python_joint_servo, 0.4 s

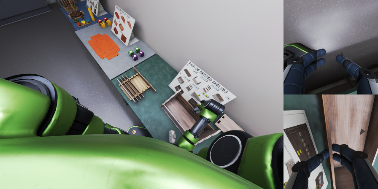R joints 27 -12 126 -4 -79 -161, 389 -363 119, 2 16 -99, -72 69 10, 2, tips 0 -10 145, 12 9 146, -12 9 146. L joints 77 -18 135 29 -80 132, 200 531 162, 1 18 -98, 89 45 10, 22, tips 0 20 145, 12 -19 147, -12 -19 147. Torso joints 678. Base. Camera 91 13 861, 41 9 -91, 21 -98 0
right.servo_j([0.470, -0.218, 2.196, -0.072, -1.373, -2.804])
right.gripper.move(0.002)
right.move_thumb(0.000, -0.010, 0.145)
right.move_index(0.012, 0.009, 0.146)
right.move_middle(-0.012, 0.009, 0.146)
left.servo_j([1.348, -0.310, 2.359, 0.498, -1.397, 2.298])
left.gripper.move(0.022)
left.move_thumb(0.000, 0.020, 0.145)
left.move_index(0.012, -0.019, 0.147)
left.move_middle(-0.012, -0.019, 0.147)
torso.move(0.678)
base.move(0.000, 0.000, 0.000)

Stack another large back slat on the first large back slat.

right.servo_j([0.470, -0.218, 2.195, -0.071, -1.373, -2.804])
right.gripper.move(0.010)
right.move_thumb(0.000, -0.013, 0.145)
right.move_index(0.012, 0.014, 0.146)
right.move_middle(-0.012, 0.014, 0.146)
left.move_index(0.012, -0.018, 0.146)
left.move_middle(-0.012, -0.019, 0.146)
